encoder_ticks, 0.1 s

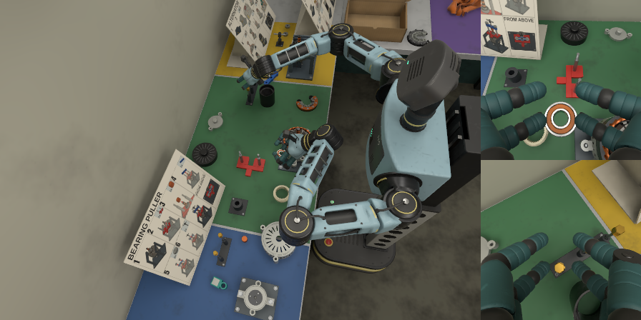R joints 80 52 -85 85 -133 72 -17, 646 -367 145, 52 -33 -79, -54 -84 0, 25, tips 19 -21 131, 19 21 131, -19 21 131, -19 -21 131. L joints 91 27 -92 134 -139 102 12, 438 33 231, 77 -1 -64, -1 -100 0, 25, tips 19 21 109, 19 -21 109, -19 -22 109, -19 22 109. Torso joints 709. Base. Camera 333 563 1198, 21 -43 -88, -97 -22 -12
2954,2639,1079,3015,540,2867,1850,25,19,-21,131,19,21,131,-19,21,131,-19,-21,131,3087,2353,1007,3573,468,3207,2183,25,19,21,109,19,-21,109,-19,-22,109,-19,22,109,709,0,0,2048

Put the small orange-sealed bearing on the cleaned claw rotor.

2971,2640,1058,3016,550,2862,1855,26,19,-21,131,19,21,131,-19,21,131,-19,-21,131,3119,2228,1011,3516,506,3181,2184,25,18,21,110,19,-21,109,-19,-8,100,-19,8,101,707,0,0,2048
